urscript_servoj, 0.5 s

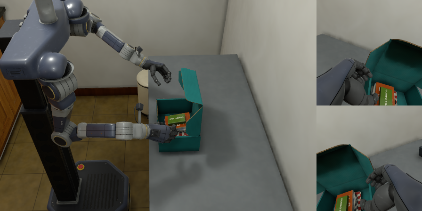R joints 36 -6 -18 113 42 -60 20, 479 -157 1007, 33 76 -57, 92 -40 -1, 40, tips 15 19 125, 21 74 126, 4 74 125, -12 75 121, -28 76 109. L joints 84 61 -122 115 -1 -26 126, 476 151 1006, 36 -74 -57, -90 -44 1, 40, tips 15 -20 124, 21 -74 126, 4 -74 125, -12 -74 121, -27 -77 109. Torso joints 682. Base. Camera 415 -1113 2044, 2 72 -69, 100 -3 0
servoj([0.6321, -0.1006, -0.3201, 1.9650, 0.7321, -1.0547, 0.3464]) # right
rq_move(149) # right
set_thumb([0.015, 0.019, 0.125]) # right
set_index([0.021, 0.074, 0.126]) # right
set_middle([0.004, 0.074, 0.125]) # right
set_ring([-0.012, 0.075, 0.121]) # right
set_little([-0.028, 0.076, 0.109]) # right
servoj([1.4612, 1.0565, -2.1231, 2.0019, -0.0249, -0.4570, 2.1995]) # left
rq_move(149) # left
set_thumb([0.015, -0.020, 0.124]) # left
set_index([0.021, -0.074, 0.126]) # left
set_middle([0.004, -0.074, 0.125]) # left
set_ring([-0.012, -0.074, 0.121]) # left
set_little([-0.027, -0.077, 0.109]) # left
set_torso([0.682])
set_base([0.000, 0.000, 0.0000])

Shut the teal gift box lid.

servoj([0.7283, 0.1141, -0.1983, 1.7893, 1.0357, -1.3450, 0.1734]) # right
rq_move(133) # right
set_thumb([0.015, 0.017, 0.124]) # right
set_index([0.021, 0.077, 0.126]) # right
set_middle([0.004, 0.077, 0.125]) # right
set_ring([-0.013, 0.078, 0.121]) # right
set_little([-0.028, 0.081, 0.109]) # right
servoj([1.4450, 1.3397, -2.1260, 1.8187, 0.1678, 0.0442, 2.2417]) # left
rq_move(131) # left
set_thumb([0.015, -0.016, 0.124]) # left
set_index([0.021, -0.078, 0.126]) # left
set_middle([0.004, -0.077, 0.125]) # left
set_ring([-0.012, -0.077, 0.121]) # left
set_little([-0.027, -0.080, 0.109]) # left
set_base([0.000, 0.000, 0.0002])
